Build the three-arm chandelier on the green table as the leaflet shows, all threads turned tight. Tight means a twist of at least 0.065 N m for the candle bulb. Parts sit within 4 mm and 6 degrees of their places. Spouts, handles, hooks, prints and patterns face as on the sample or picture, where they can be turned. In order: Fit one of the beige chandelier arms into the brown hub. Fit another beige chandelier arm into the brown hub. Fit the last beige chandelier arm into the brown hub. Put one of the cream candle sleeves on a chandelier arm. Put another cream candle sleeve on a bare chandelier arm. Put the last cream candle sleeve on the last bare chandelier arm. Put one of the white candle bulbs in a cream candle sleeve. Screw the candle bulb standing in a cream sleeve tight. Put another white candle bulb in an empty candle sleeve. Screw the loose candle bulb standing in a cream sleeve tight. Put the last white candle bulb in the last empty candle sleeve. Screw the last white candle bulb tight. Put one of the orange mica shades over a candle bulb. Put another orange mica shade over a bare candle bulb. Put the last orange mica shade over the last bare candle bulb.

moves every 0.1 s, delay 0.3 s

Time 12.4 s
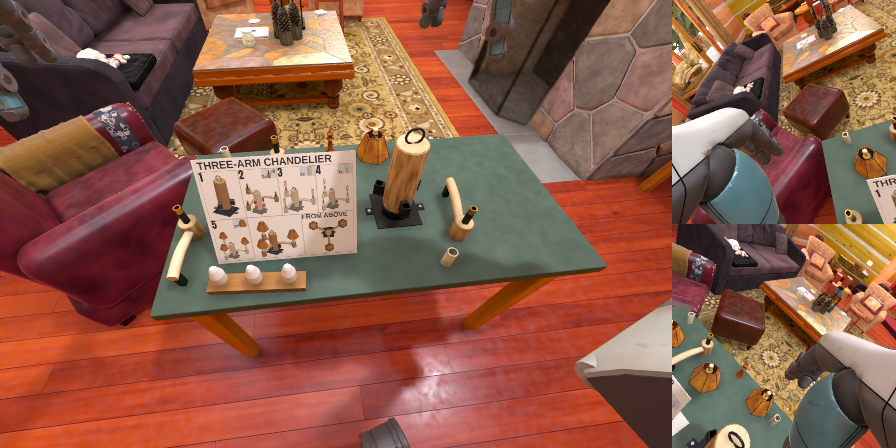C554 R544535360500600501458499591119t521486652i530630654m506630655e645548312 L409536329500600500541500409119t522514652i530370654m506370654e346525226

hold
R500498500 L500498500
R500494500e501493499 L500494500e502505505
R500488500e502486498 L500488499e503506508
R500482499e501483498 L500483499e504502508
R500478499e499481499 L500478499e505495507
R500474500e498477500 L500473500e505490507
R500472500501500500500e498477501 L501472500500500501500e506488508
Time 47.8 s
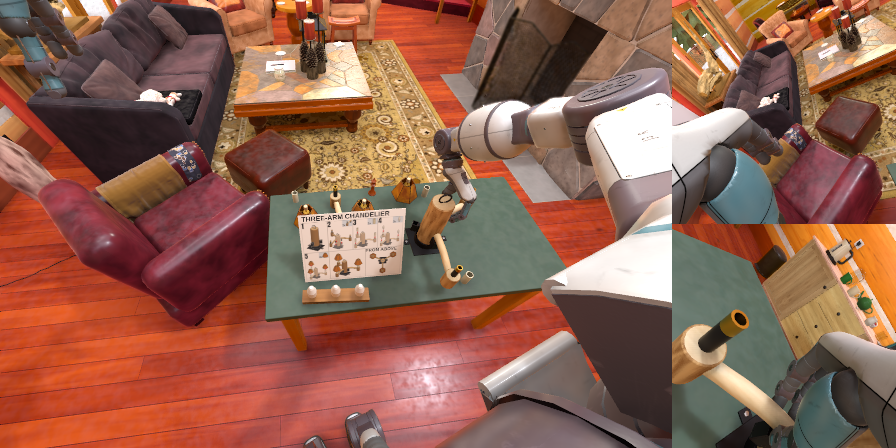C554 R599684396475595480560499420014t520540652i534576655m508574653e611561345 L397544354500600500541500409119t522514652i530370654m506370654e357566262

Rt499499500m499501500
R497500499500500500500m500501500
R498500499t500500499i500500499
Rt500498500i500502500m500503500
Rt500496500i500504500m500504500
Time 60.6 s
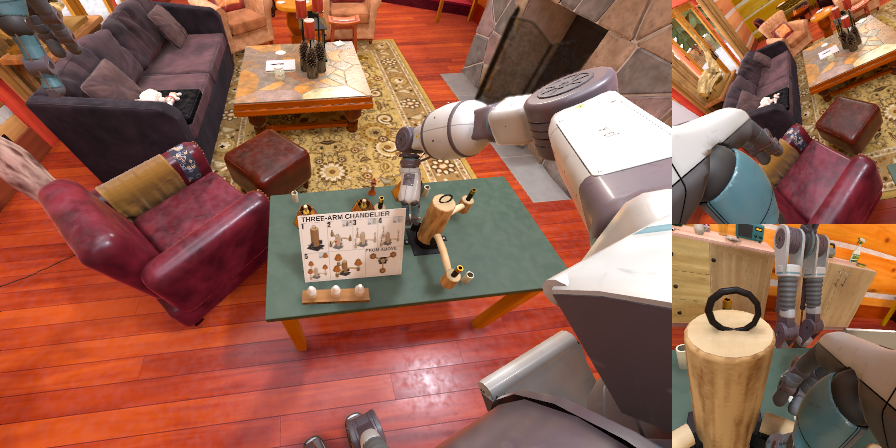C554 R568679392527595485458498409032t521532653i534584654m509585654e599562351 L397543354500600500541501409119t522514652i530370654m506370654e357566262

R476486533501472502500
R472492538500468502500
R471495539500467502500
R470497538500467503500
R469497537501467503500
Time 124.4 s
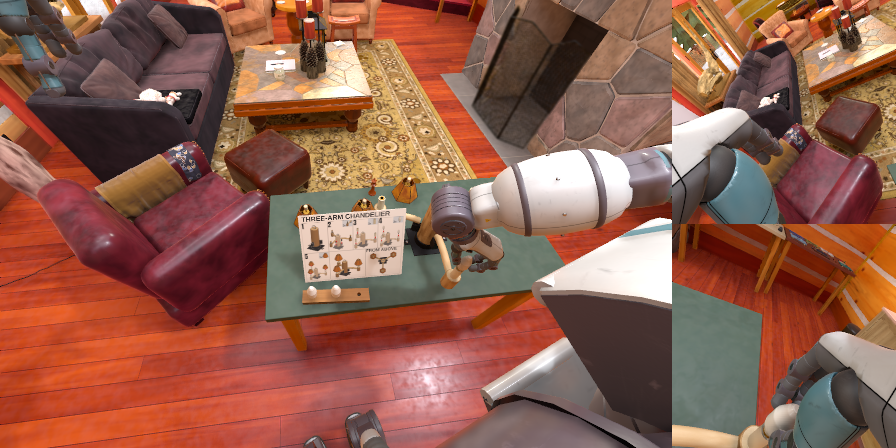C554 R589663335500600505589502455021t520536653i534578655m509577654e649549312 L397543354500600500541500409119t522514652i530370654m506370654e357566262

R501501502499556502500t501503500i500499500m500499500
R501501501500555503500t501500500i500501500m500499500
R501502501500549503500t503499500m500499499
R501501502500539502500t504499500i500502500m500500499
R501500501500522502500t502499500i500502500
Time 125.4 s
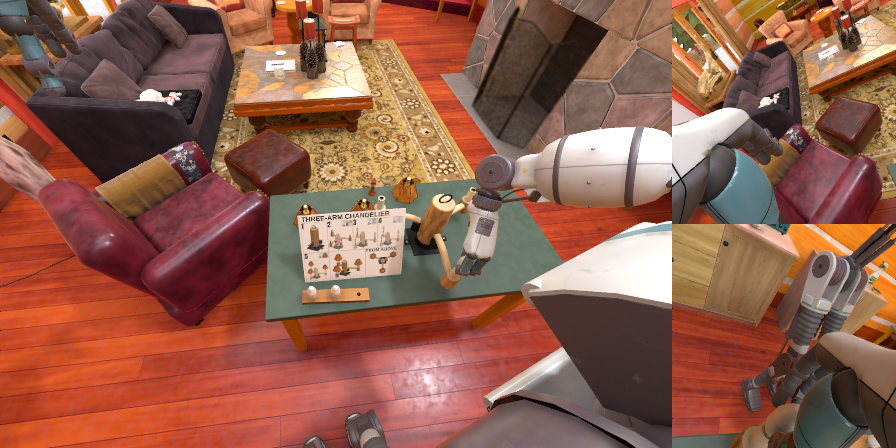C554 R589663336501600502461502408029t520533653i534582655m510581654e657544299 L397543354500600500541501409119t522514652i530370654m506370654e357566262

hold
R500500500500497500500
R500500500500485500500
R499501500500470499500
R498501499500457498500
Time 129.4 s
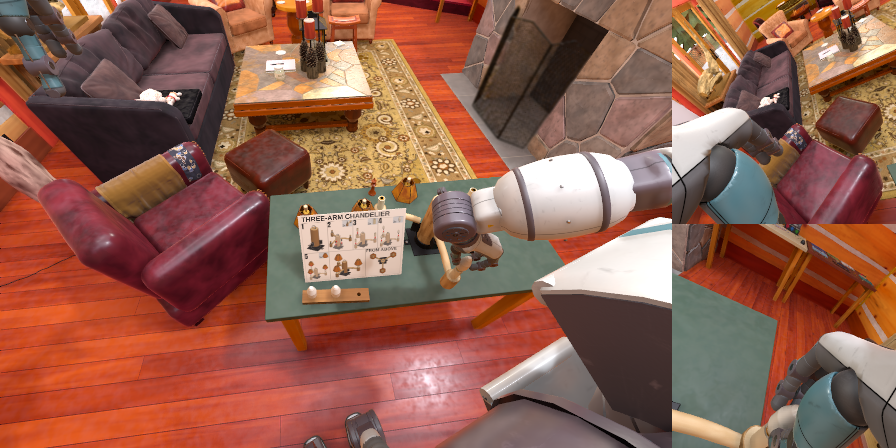C554 R589664336499600504596502472020t518537653i534575654m509581655e650549311 L397543354500600500541500409119t522514652i530370654m506370654e357566262

hold
hold
Rt502508498
Rt501504499i499499500m500497499
R500500499t500499500i499500500m500499500
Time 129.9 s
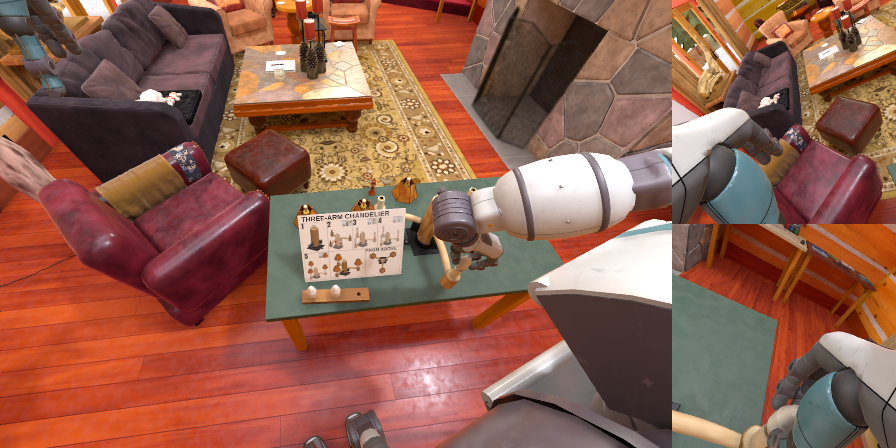C554 R589663336499600505599502488021t522537653i534577654m509580654e651549310 L397543354500600500541500409119t522514652i530370654m506370654e357566262

Ri500501500m500501500
Rt500499500
Rt500499500i500501500m500501500
Rt501500500
Rt500497500i500503500m500503500
R500500500i500503500m500503500
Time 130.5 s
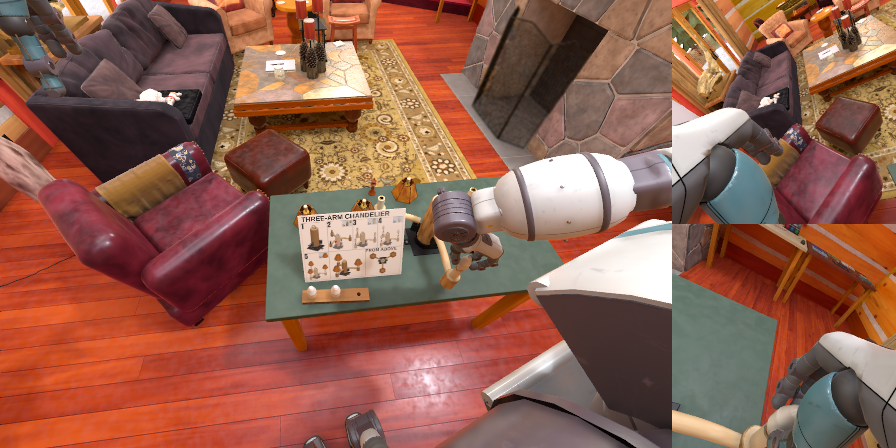C554 R589663336499600505599502488025t522535653i534579654m509582654e651549310 L397543354500600500541500409119t522514652i530370654m506370654e357566262

Ri500503500
Rm500499500
R500494500t500497500i500504500m500502500
R500484500t500499500i500501500m501500500
R499472499t500496500i500504500m500504500
R496461498500501500500t500495500i500505500m500505500
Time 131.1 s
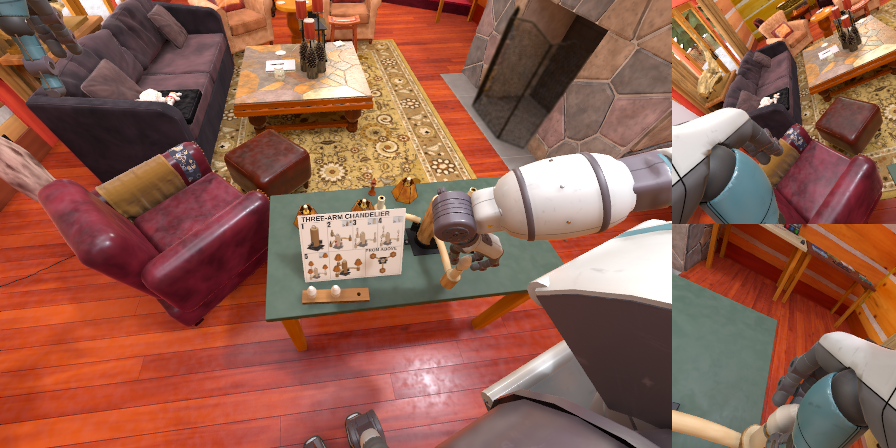C554 R589662336499600505599502488031t522532653i534583654m509584654e651549309 L397543354500600500541500409119t522514652i530370654m506370654e357566262

R484460498500502500500
R467466497499502500500m500502500
R454477497499503499500e473506539
R446486498499503499500e463507550
R443493498499503500500e456509552
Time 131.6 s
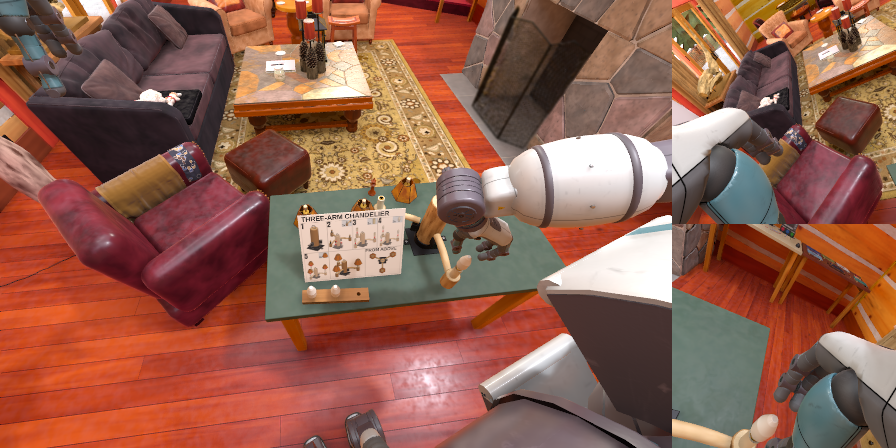C554 R584646335498600505599502486042t521527653i534589654m509590654e653546306 L397543354500600501541501409119t522514652i530370654m506370654e356566263

R443497497498503500500e453511550
R444501496498503500500e449513547
R444505495499503501500e446512544
R444509495499503501500e442503543
R445513496499503500500e436494542
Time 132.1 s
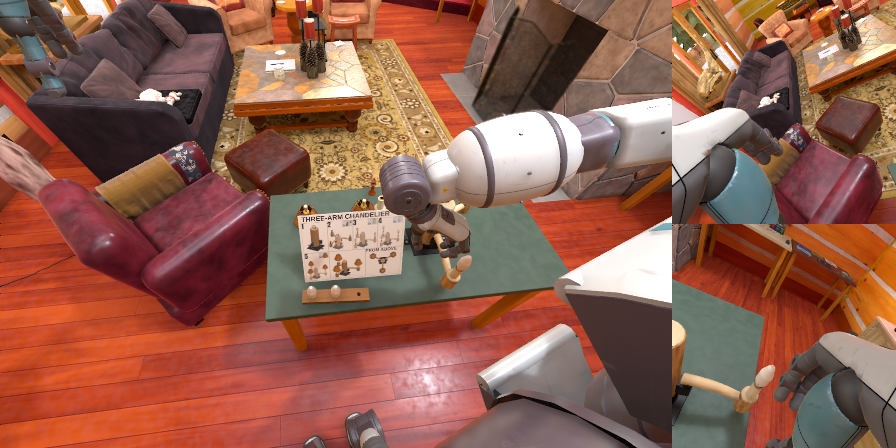C554 R554640333500600503598501480043t521526653i534589654m509590654e629552334 L397544355500600500541500409119t522514652i530370654m506370654e357566262

R446515498499503500500e437498535
R448520497499503501500e443511526
R452526495499503501500e448520518
R455529497499503501500e451522513
R459534497499503501500
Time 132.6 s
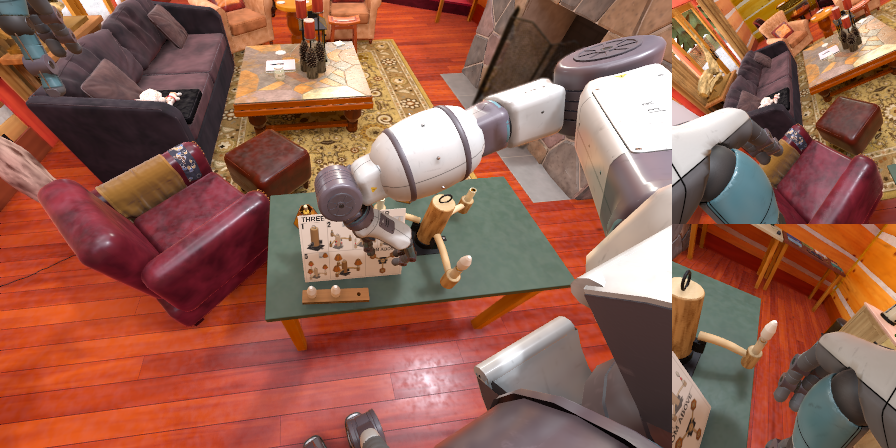C554 R525648331501600502597500474043t521526653i534589654m509590654e596554354 L397544354500600500541500409119t522514652i530370654m506370654e357566262

R463540496499503501500
R469543498500503501500
R477546499500503501500
R486544498499502501500
R494537499500502501500
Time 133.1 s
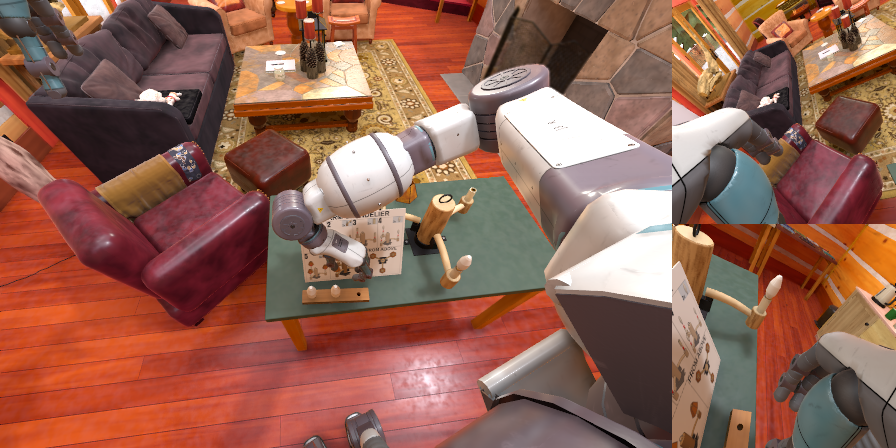C554 R504667330501600501595499469043t521526653i534589654m509590654e572568358 L397543354500600500541500409119t522514652i530370654m506370654e357566262

R498528500
R500522500500501501500e496509498
R500515500
hold
hold
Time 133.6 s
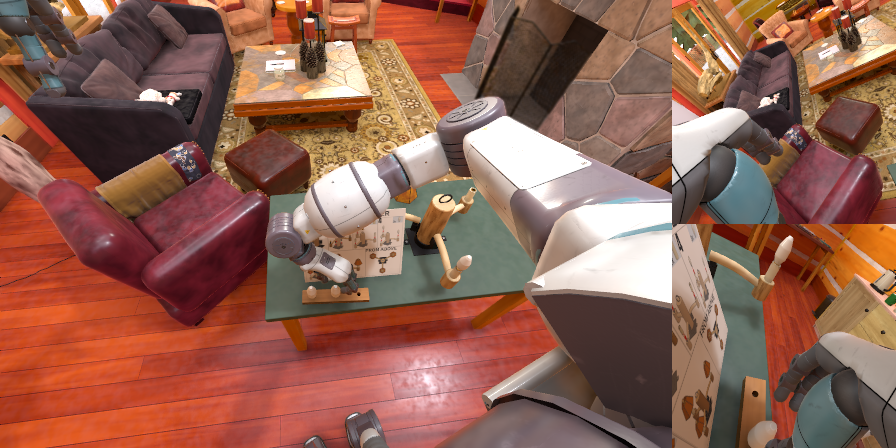C554 R500685330501600500594500465043t521526653i534589654m509590654e564578356 L397543354500600500541501409119t522514652i530370654m506370654e357566262

hold
R500501500
R501508500 L500500500
R501515500t500502500m500498500
R501519500t500505500i499496500m500495500
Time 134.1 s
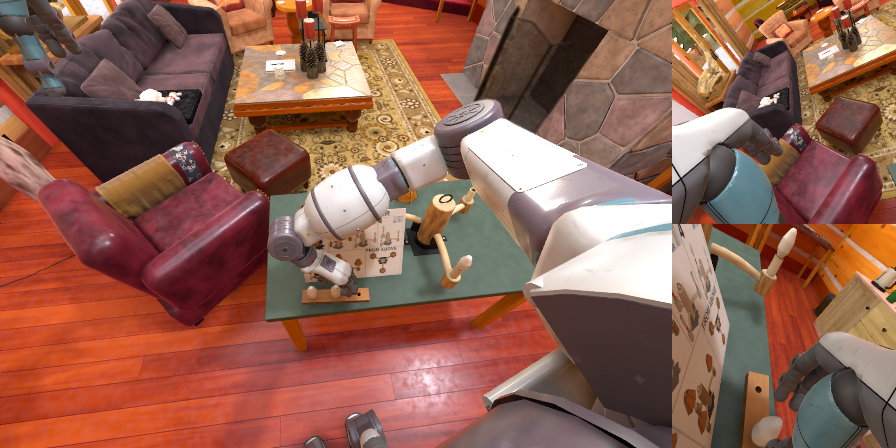C554 R500686330500600500594500465043t521526653i534589654m509590654e564579356 L397543354500600500541500409119t522514652i530370654m506370654e357566262

R500518500t500508500i499493500m500492500
R500516500t500509500i500490500m500495500
R500513499t500503500i500496500m500495500
R500508499t500503500i500496500m500496500
Rt500499500i500501500m500499500
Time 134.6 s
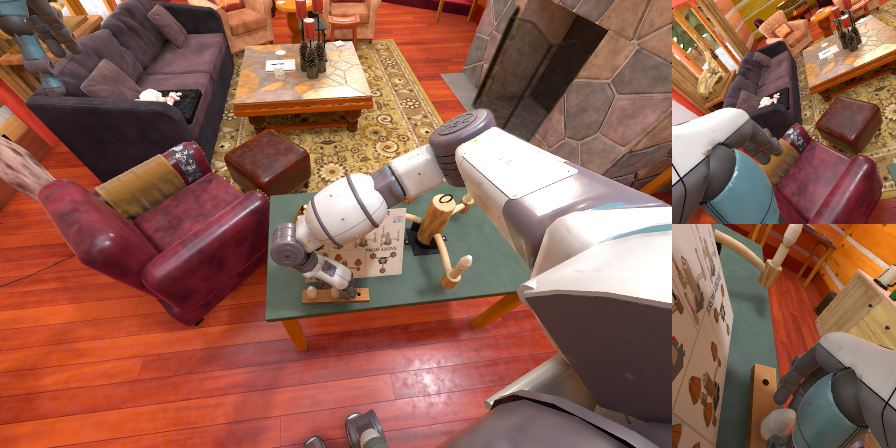C554 R500694330500600500594500465031t522533653i533584654m509583655e563583354 L397543354500600500541500409119t522514652i530370654m506370654e357566262

Rt500503499i500499500m500499499
Rt500507498i500498499m500498498
Rm500498499
Rt501506499i499496499m500497499
Rt501506499
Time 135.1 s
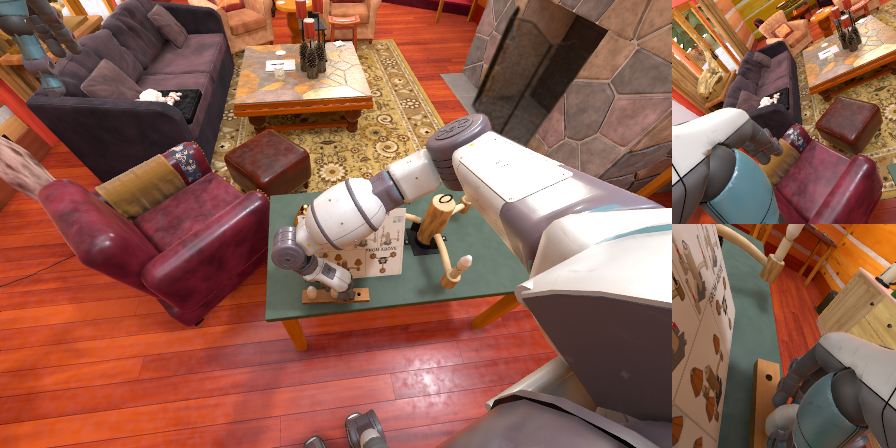C554 R500697330500600500594500465024t522536653i534580654m509580654e562585354 L397543354500600500541500409119t522514652i530370654m506370654e357566262

hold
Rt501507498m500496499
hold
Ri500496499
Rt501507499
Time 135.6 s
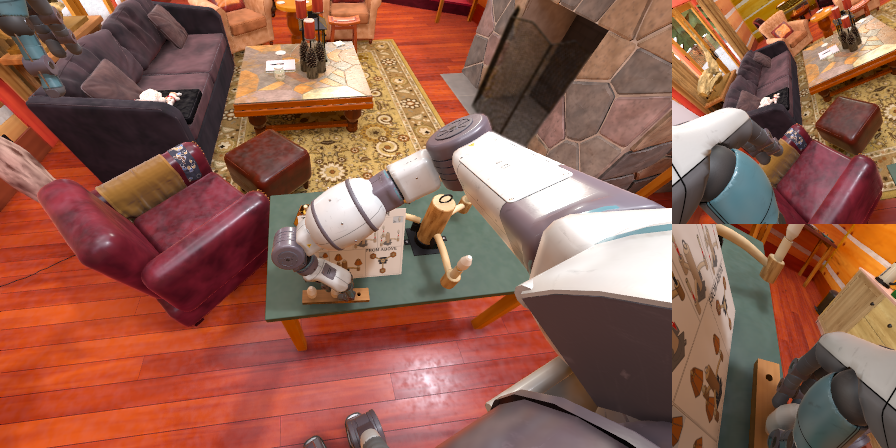C554 R500697330500600500594500465022t521537652i533580654m509580654e562585354 L397543354500600500541500409119t522514652i530370654m506370654e357566262

Rt501508499m499496499
R499500501
Rt501509498i499495499m499495499
Ri499494499
Rt501510498
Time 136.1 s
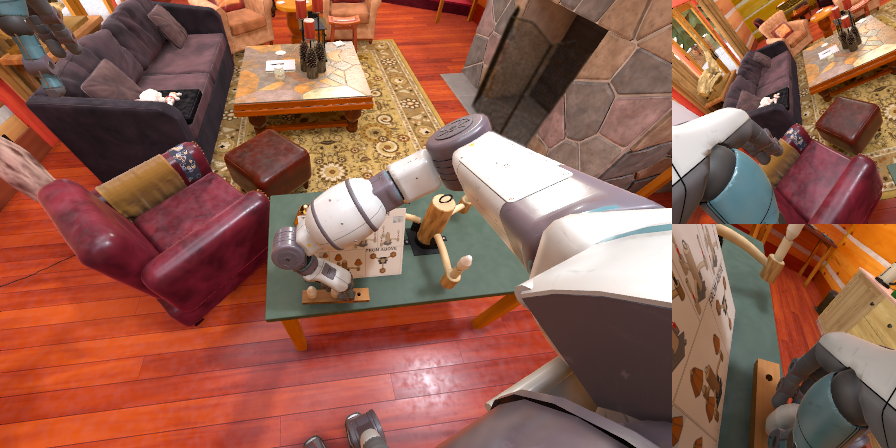C554 R500697330500600500594500465022t521537653i534579654m509580654e562585354 L397543354500600500541500409119t522514652i530370654m506370654e357566262

hold
R500495500m500495498
R500486500
R500474501500498500500
R500463501500494500500
R501454504500490500500
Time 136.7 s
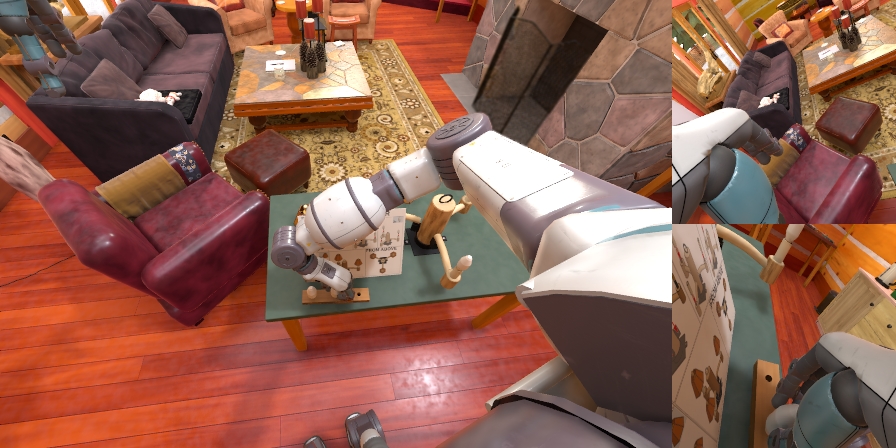C554 R500694330500600501594500465021t521537653i534579654m509579654e563583354 L397543354500600500541500409119t522514652i530370654m506370654e357566262

R504450508500488500500e507466510
R506448513499487500500e510462509
R509448518499487499500
R512451523500487499500
R515455528500487499500
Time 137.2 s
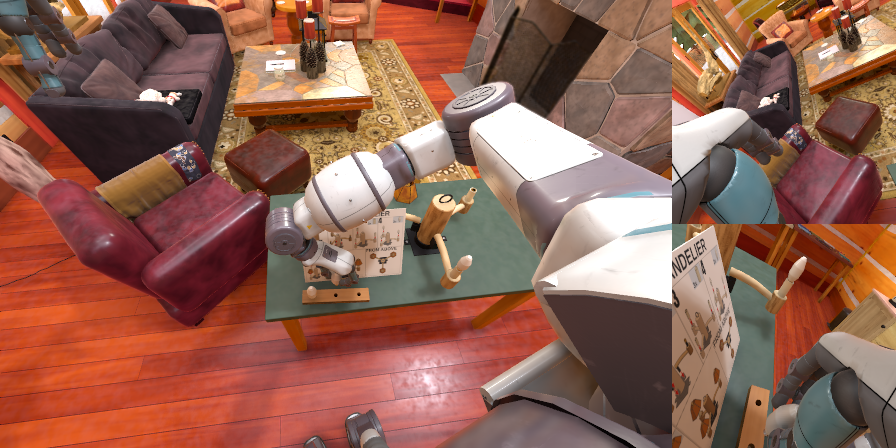C554 R501670333499600500598501483021t521537653i534579654m509579654e568568359 L397543354500600500541500409119t522514652i530370654m506370654e357566262

R517459533500486499500
R520463537500486499500
R522468541500487499500e525460497
R523473544500487499500e522456496
R524478546500487499500e525466493
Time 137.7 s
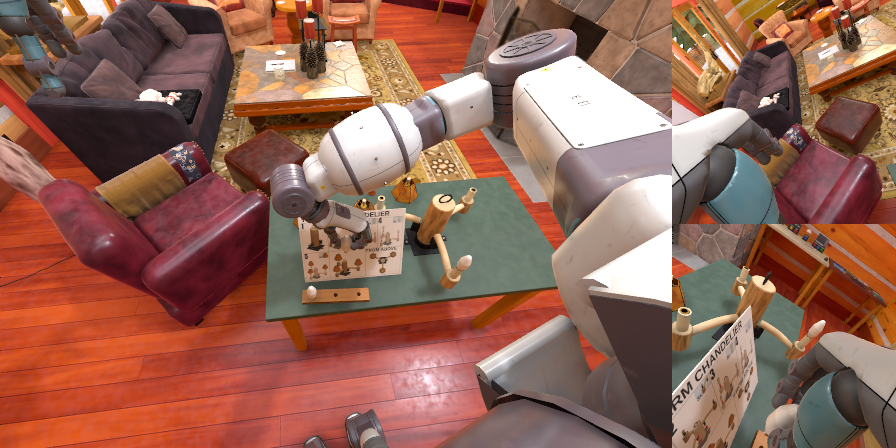C554 R510647348500600500600500508021t521537653i534579654m509579654e581550359 L397543354500600500541500409119t522514652i530370654m506370654e357566262

R526485547500487499500e528479490
R527491548500487499500e529487489
R527496550501487500500e528493489
R527504549501487500500e527502489
R527510548501487500500
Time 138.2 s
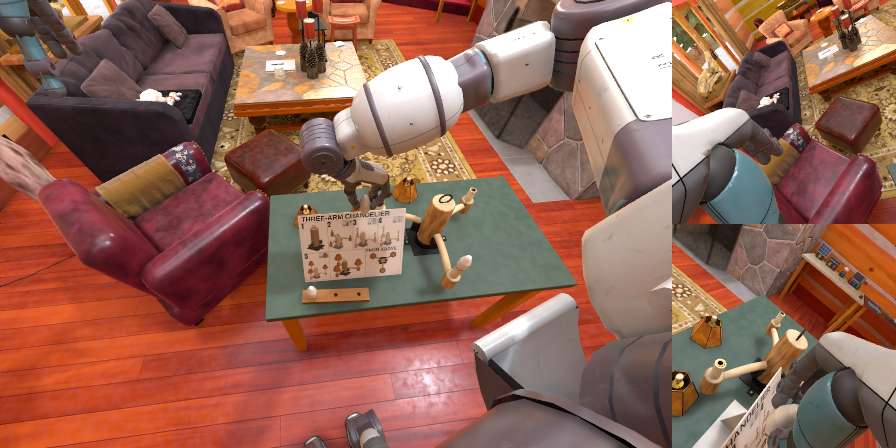C554 R523636373501600498595499532021t521537653i534579654m509579654e595534355 L397543354500600501541501409119t522514652i530370654m506370654e357566262

R524517546501487500500
R522527541501487500500
R518532532502488500500
R512532521502490500500
R505529511501493500500
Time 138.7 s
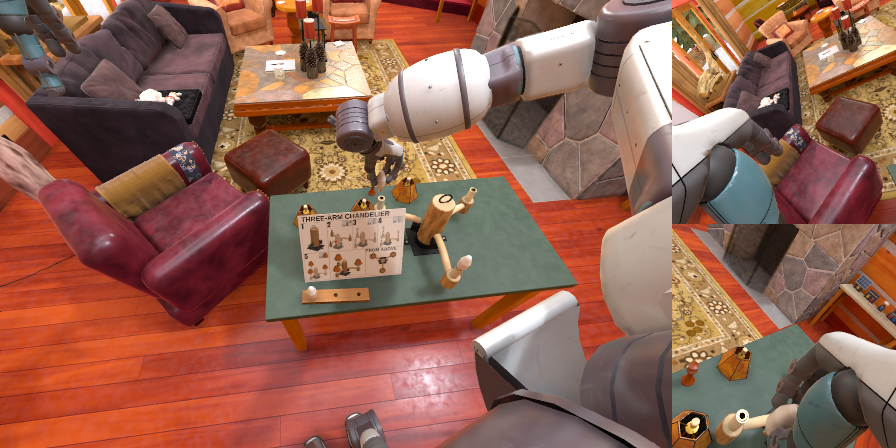C554 R536643397502600498584500554021t521537653i534579654m509579654e605536351 L397543354500600500541501409119t522514652i530370654m506370654e357566262

R501524504501495500500
R500516500
R500508499
hold
hold
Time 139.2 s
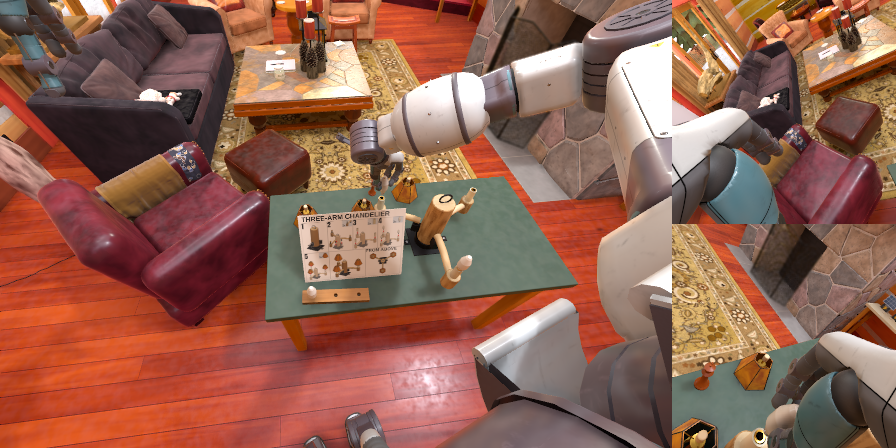C554 R539656403503600499577499564021t521537653i534579654m509579654e605541350 L397543354500600500541500409119t522514652i530370654m506370654e357566262

hold
R500504501500500501500e499499500
R500508501500500502500e498500501
R500509501e498502501
R501508500
R500505501
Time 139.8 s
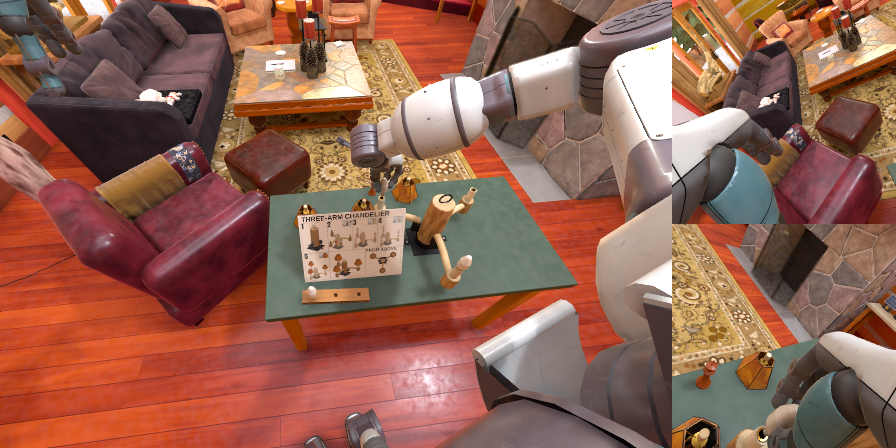C554 R539658404501600500577499564021t521537653i534579654m509579654e604541351 L397543354500600500541501409119t522514652i530370654m506370654e357566262

R500505500t501511497m500496499
hold
hold
hold
R499500500500515500500
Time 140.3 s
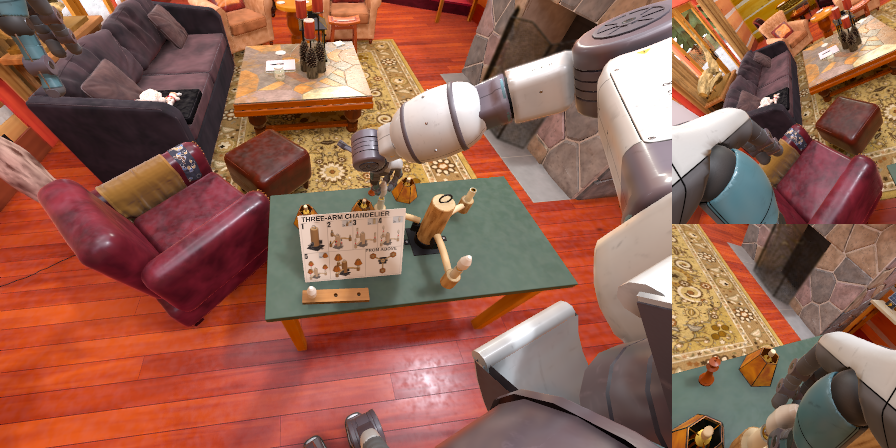C554 R539662404501600499577500564021t521537653i534579654m509579654e604543351 L397543354500600500541500409119t522514652i530370654m506370654e357566262

R499501500500531499500
R499502500500543499500
R499501501501551499500e470515511
R500501501501555499500
R500501500500556499500
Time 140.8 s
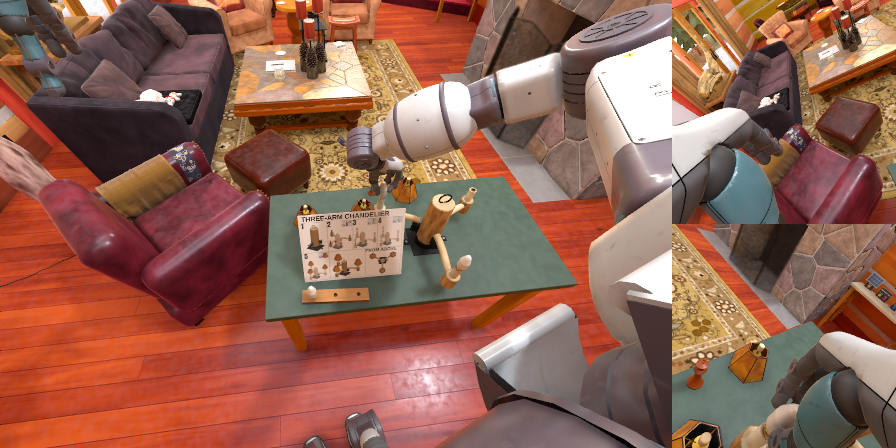C554 R539662404501600500592499538021t521537653i534579654m509579655e597547354 L397543354500600500541501409119t522514652i530370654m506370654e356566262

R500501500500556500500
R500501500501556499500e489516501
R501501500501556499500
R500502500501555500500
R501502499501555501500
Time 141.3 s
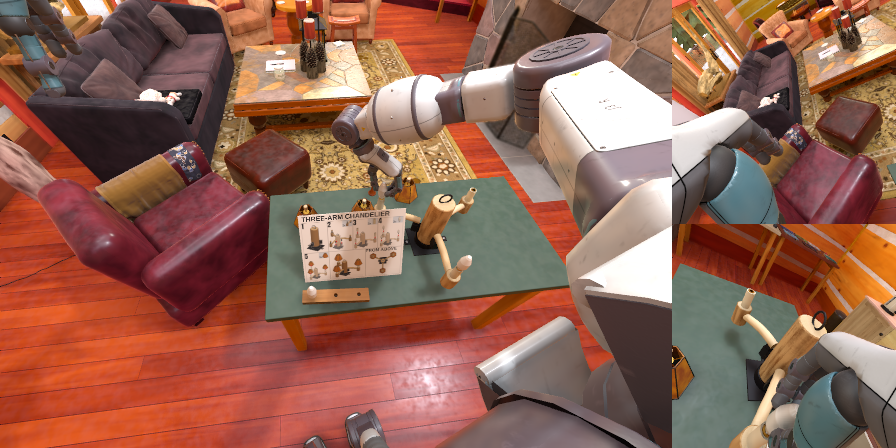C554 R539662405502600501581499442021t521537653i534579654m509579655e587556357 L397543354500600500541500409119t522514652i530370654m506370654e357566262

R501501499501556501500e522507492
R501501500501556501500
R501501500501555501500
R501501500501555501500
R501501500501556501500
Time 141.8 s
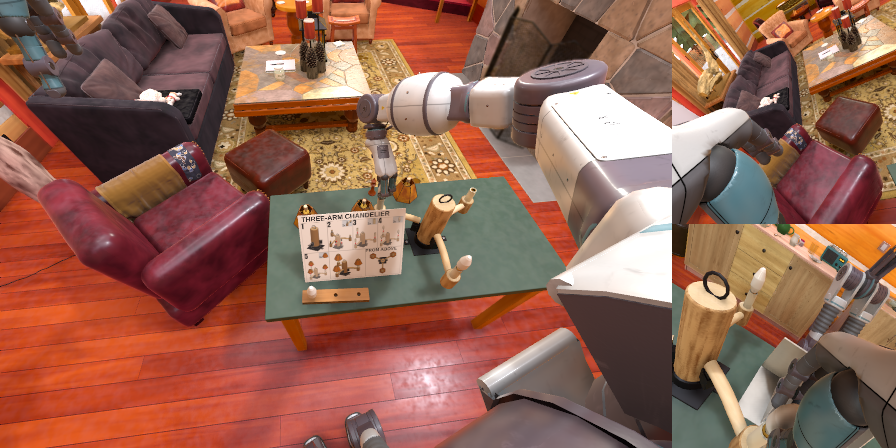C554 R539662405504600501502501400021t521537653i534579654m509579654e592561354 L397543354500600500541500409119t522514652i530370654m506370654e357566262

R501501500502556501500
R500501499502555501500t501508498i499495499m500497499e549488471
R500501499502550501500t500503500i500498500m500499500
R500501500502545501500t501500500i500501500m500501500
R500502500502541501500t501500500
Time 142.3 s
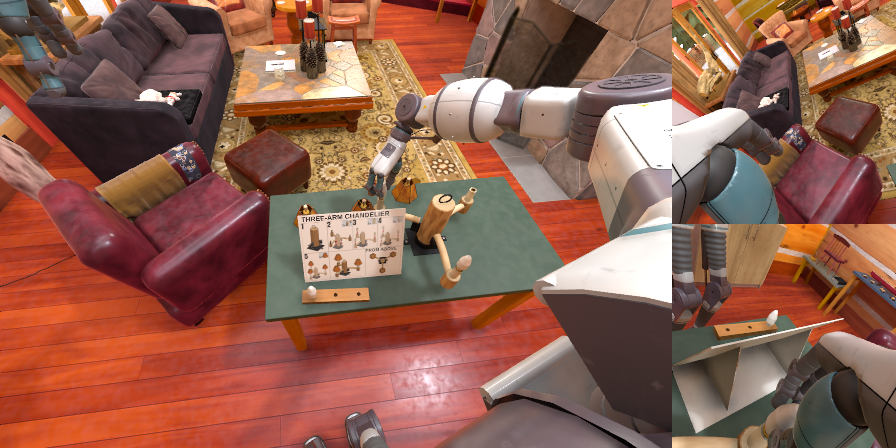C554 R539662404505600499411504455021t521537653i534579654m509579654e619558340 L397543354500600500541500409119t522514652i530370654m506370654e357566262

R500502500502535501500t500500499i500502500m500501500
R500501499502529501500t500499500m500502500e512483492
R500500499502518501500t500497500i500503500m500503500
Rt500494500i500505500m500506500
Rt500494500
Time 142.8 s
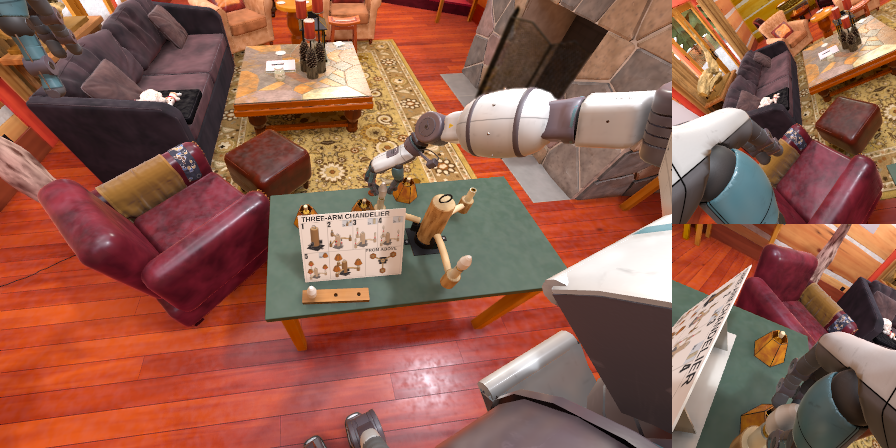C554 R539662404503600497405504530025t521535653i534580655m509580654e632551332 L397543354500600500541500409119t522514652i530370654m506370654e357566262

R500500500500498500500t500497500
R500500500499489500500e498509500
R500501500499479500500t500501500e495518502
R500501500499471500500
R500501500499465500500
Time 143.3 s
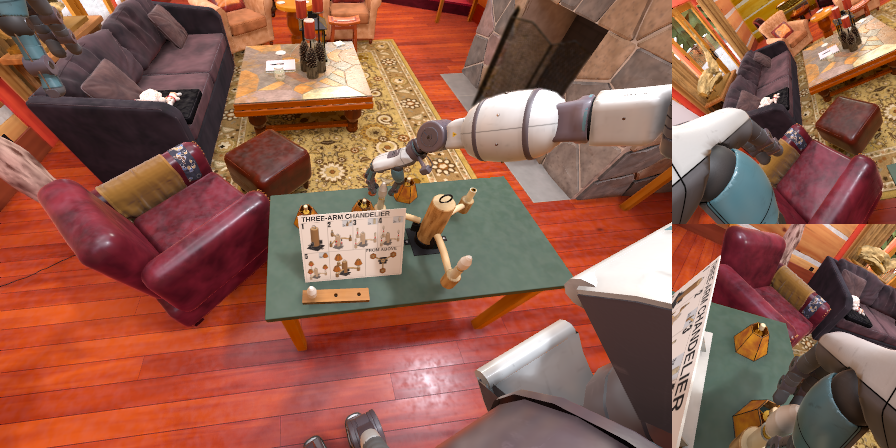C554 R539662404502600498407503537037t521529653i534585655m509586655e632551331 L397543354500600500541500409119t522514652i530370654m506370654e357566262

R499498502499461501500
R499500501499456500500
R500501500498450500500
R499500501498446500500
R499499502498445499500e447504530
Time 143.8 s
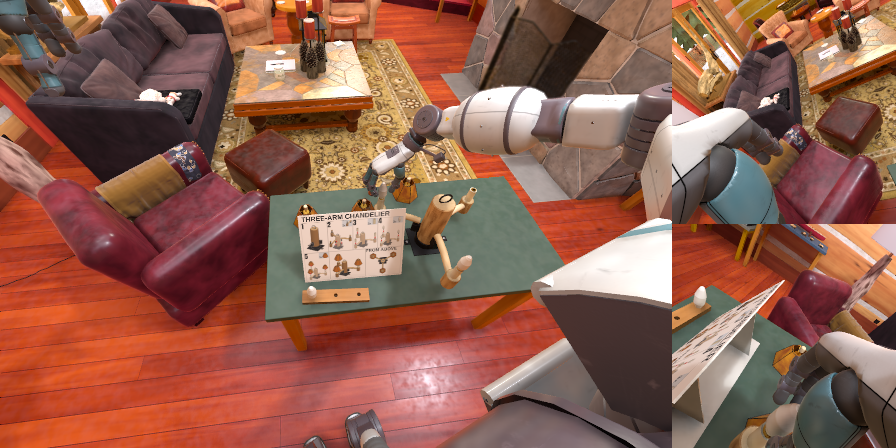C554 R539662404502600499403502477036t521530653i534586655m509587655e622559338 L397543354500600500541501409119t522514652i530370654m506370654e357566262

R499499501499444498500
R499498501499444498500e451496524
R499500500499443498500
R500499502499443498500
R500499502499443498500
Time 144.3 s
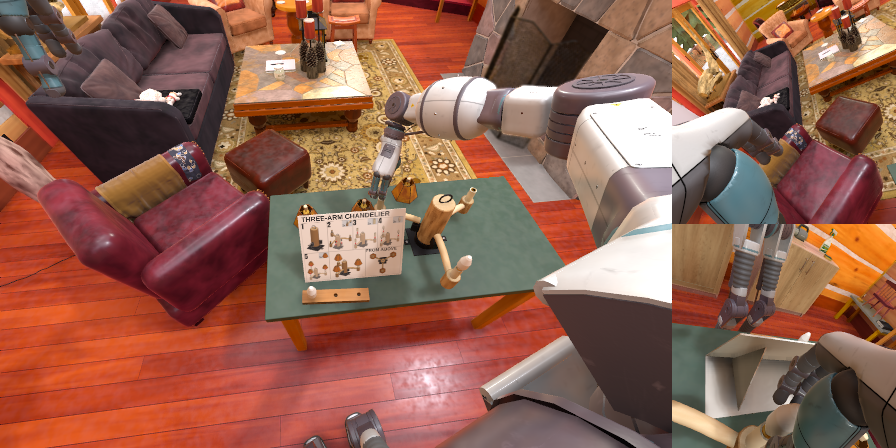C554 R539662404501600501468501405036t521530653i534586655m509587655e598562351 L397543354500600500541501409119t522514652i530370654m506370654e357566262

R500499501500443498500e483486508
R500499501500443499500
R500498501500443499500
R501500500500443499500
R500499501500443500500
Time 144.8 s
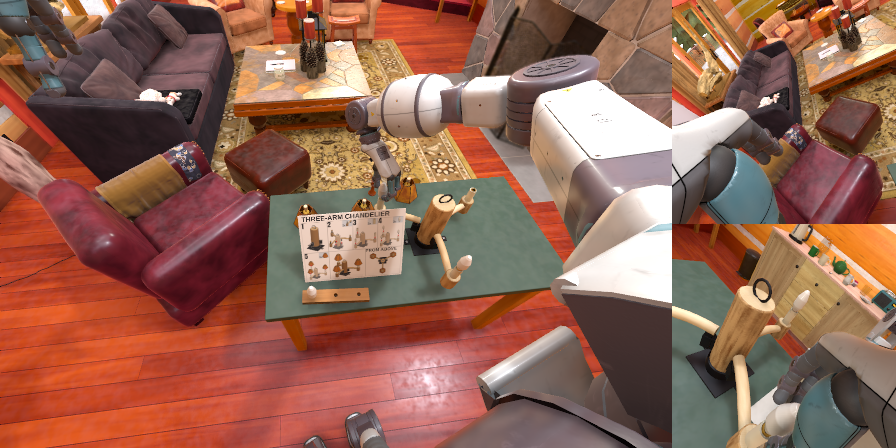C554 R539662405501600500566499425036t521530653i534586655m509587655e587557356 L397544354500600500541500409119t522514652i530370654m506370654e357566262

R500499501500443500500
R500499500501443500500
R500499500501443501500
R501498500500443502500
R501499500499443502500
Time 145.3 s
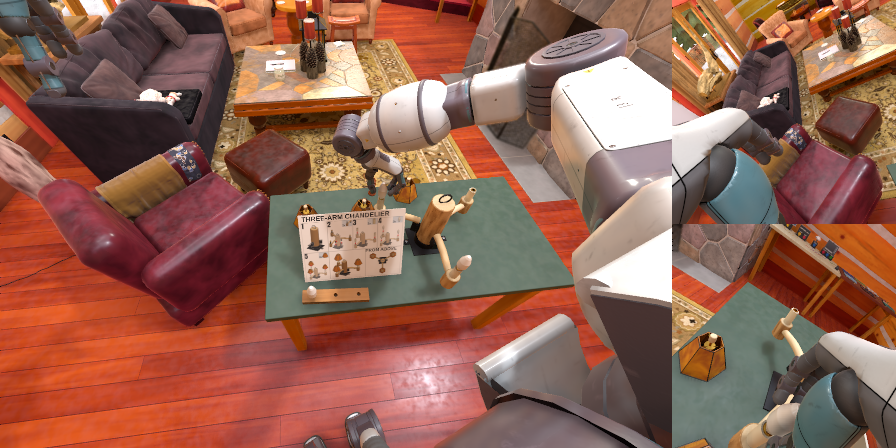C554 R539663405502600498598499520036t521530653i534586655m509587655e597549354 L397544355500600500541500409119t522514652i530370654m506370654e357566262

R500499499500442502500e552496470
R500499499500442502500
R501499499499443503500
R501498500499447503500t500503500i500497500m500497500
R501499499500454503500t500505500i500495500m500495500e526496479
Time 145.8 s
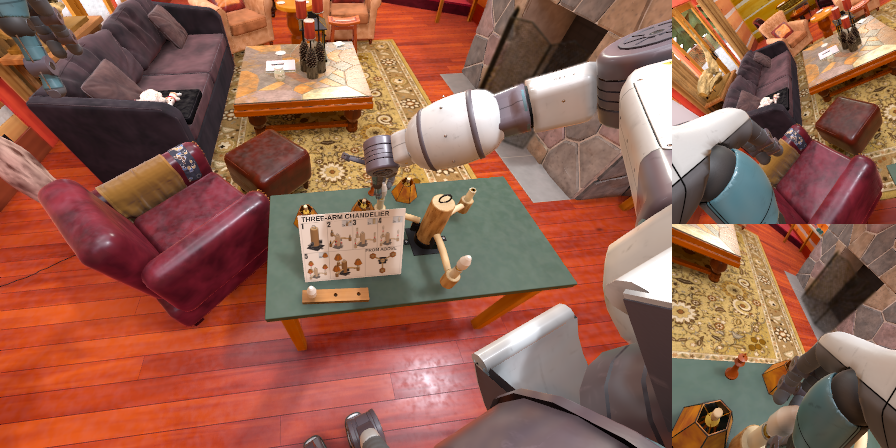C554 R539663404502600497540502592036t521530653i534586655m509587655e615545345 L397544354500600500541500409119t522514652i530370654m506370654e357566262

R500499500500467503500i500495500m500495500
R500499500500484502500t500504500i500495500m500495500
R499498502500495502500t500504500i500496500m500495500
R500500500t500501500i499499500m500500499
Rt501505499i499499499m500499499
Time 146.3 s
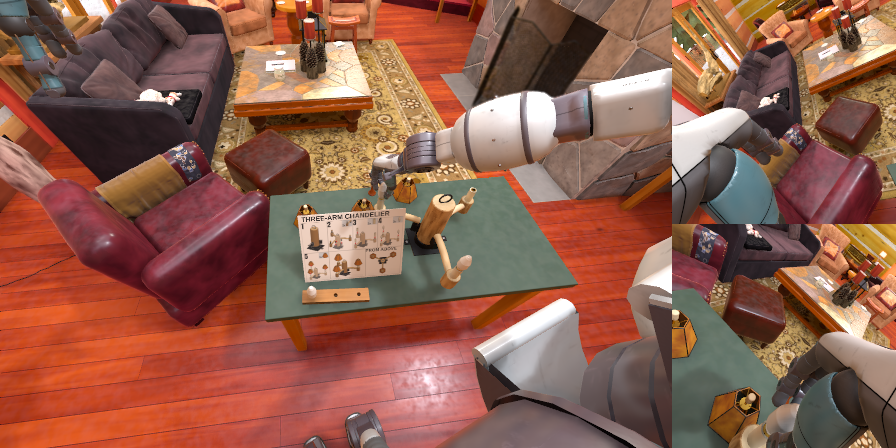C554 R539662403503600498453503588026t521534653i534581655m509582655e631541333 L397543354500600500541500409119t522514652i530370654m506370654e357566262

Rt501510497i499497498m500497498
R500500500500507500500
R499499500500522500500t500507498i500496499m500496499
R498499500501536500500
R499500501502546499500t500508498i499495499m500495499
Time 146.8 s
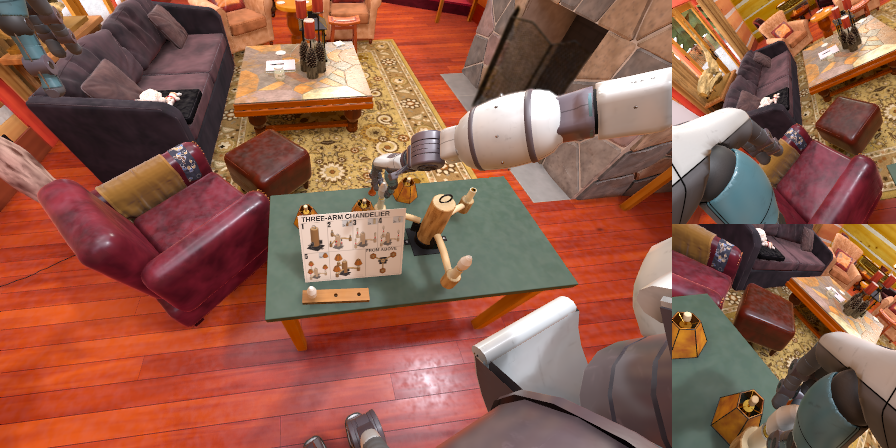C554 R539662403501600498453503588023t522536653i533578654m509580654e631542333 L397543354500600500541500409119t522514652i530370654m506370654e357566262

R499500501502553499500t501510497
R498500500501556498500t501510498
R498500500501557498500e455513529
R498500500501557498500
R499500500501557498500
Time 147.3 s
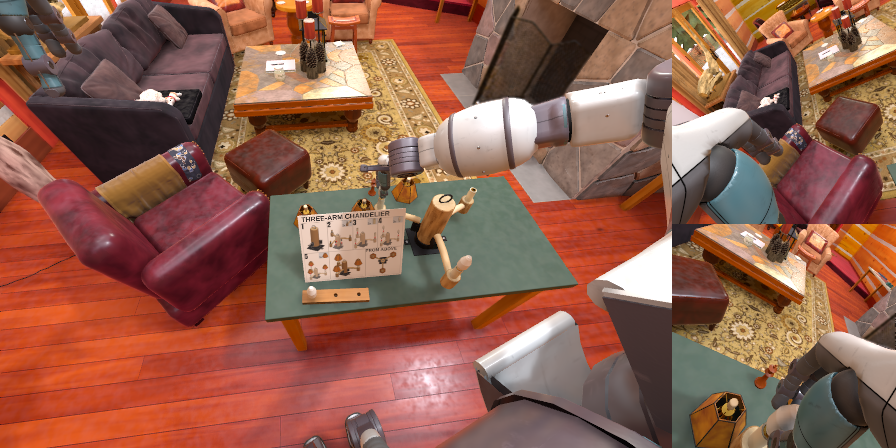C554 R539662404499600498527502596022t521536653i533578654m509579654e620550341 L397543354500600500541501409119t522514652i530370654m506370654e357566262

R499500500500557498500e456517521
R499500500500557498500
R499500500500557498500
R499500500500557498500
R499500500500557499500
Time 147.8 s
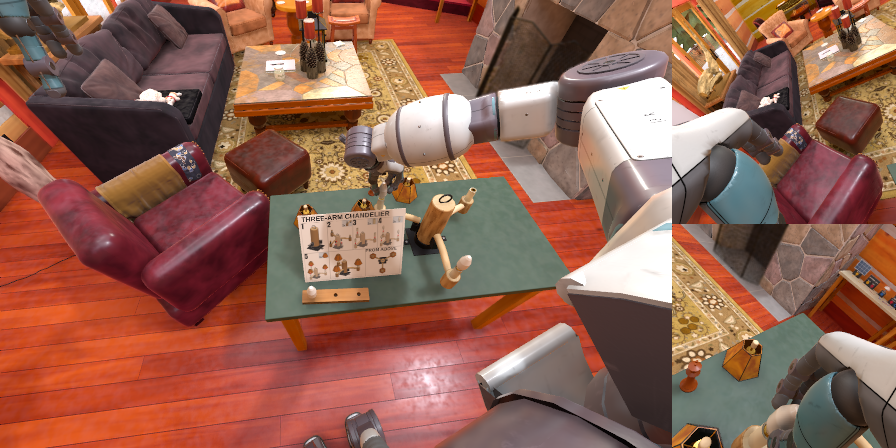C554 R539662405500600500597500524022t521536653i533578654m509579654e599558352 L397543354500600500541500409119t522514652i530370654m506370654e357566262

R500500500500557499500e485514502
R500500500501557499500
R500500500501557499500
R500501500501557500500
R500501500501556501500
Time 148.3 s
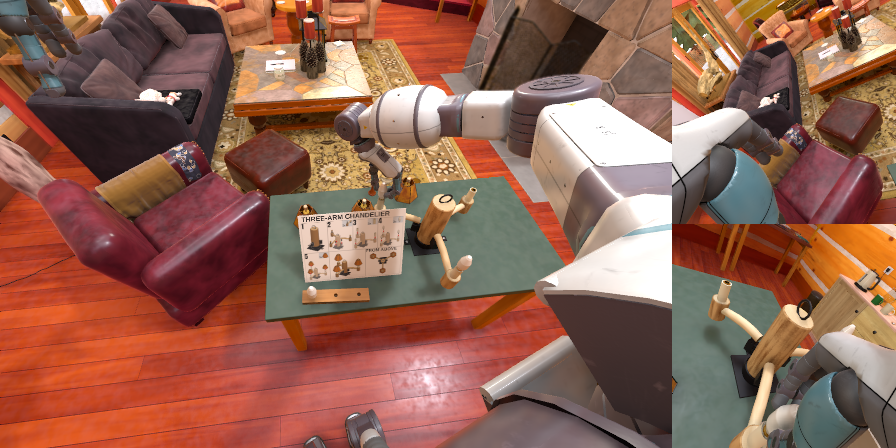C554 R540662405503600501569499427022t521536653i533578654m509579654e590567353 L397543354500600500541501409119t522514652i530370654m506370654e357566262

R500500500501553501500
R501500500501551501500
R501501500501553501500
R500501500502556501500
R500501500502557500500
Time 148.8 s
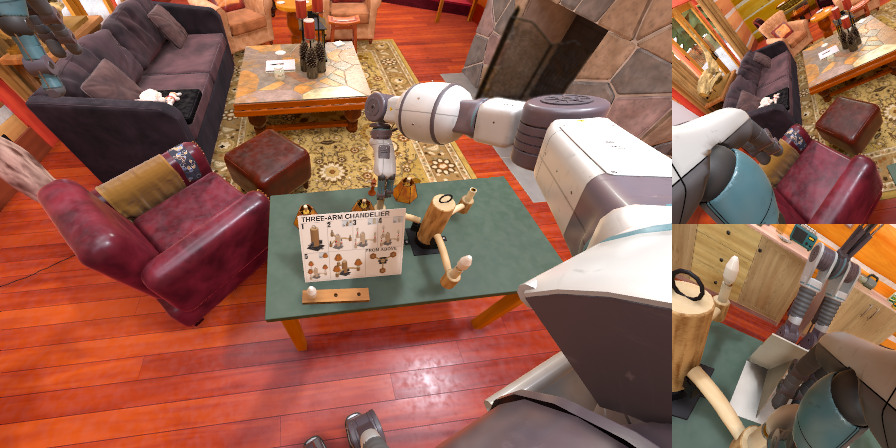C554 R539662405504600500474502403022t522536653i533578654m509579654e601571347 L397543354500600500541501409119t522514652i530370654m506370654e357566262

R501500500502556501500t499508498i500496499
R501500500502551502500t500503500i500499500m500499500
R500500500502547501500t500499500i500501500m500501500
R500501500502542501500
R500501500502536501500t500499500i500501500m500501500
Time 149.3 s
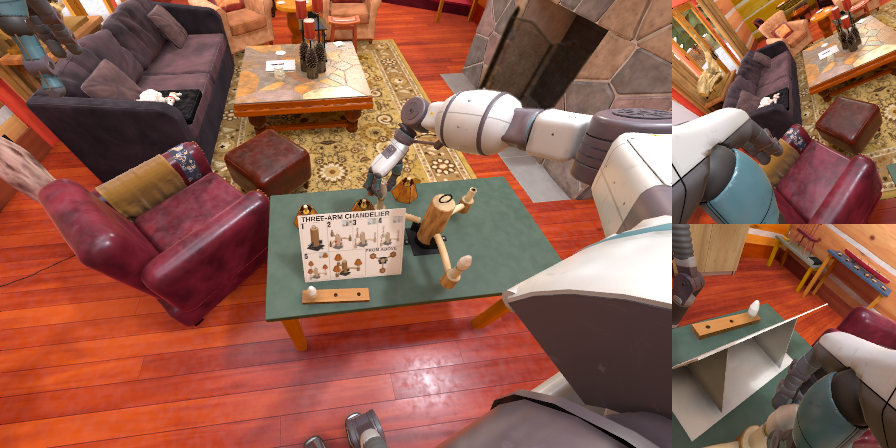C554 R539662404505600498404504471022t522536653i534578654m509579654e625568333 L397543354500600500541500409119t522514652i530370654m506370654e357566262

R500501500502530501500i500501500m500501500
R500500500502518501500t500497500i500504500m500503500
Rt500495500i499506500m500506500
R499500500501501500500i500505500m500505500
R499500500500499500500t500498500m500502500e499497502
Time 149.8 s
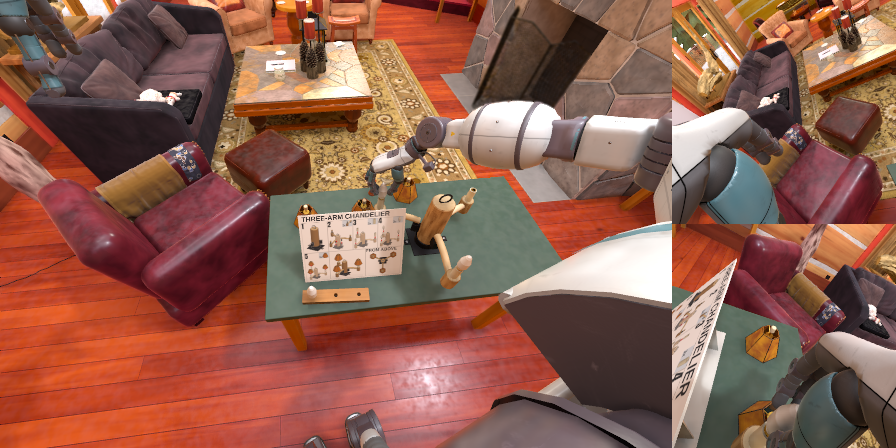C554 R539662404503600497406504534026t522534653i534580654m509581654e635562327 L397543354500600500541500409119t522514652i530370654m506370654e357566262

R500500500500489500500e496503503
R500500500500477500500
R500501500499469501500
R500501501499463501500
R500501501498459500500
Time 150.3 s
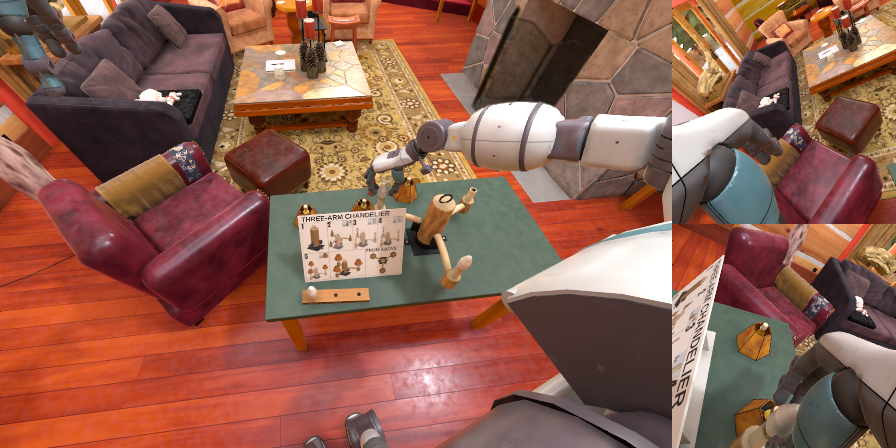C554 R539662404503600499404503529036t521530653i534586654m509586654e634563327 L397543354500600500541501409119t522514652i530370654m506370654e357566262

R499500501498454500500
R499499500498448500500
R499500500498444499500
R499500501499442499500
R499500501498442499500
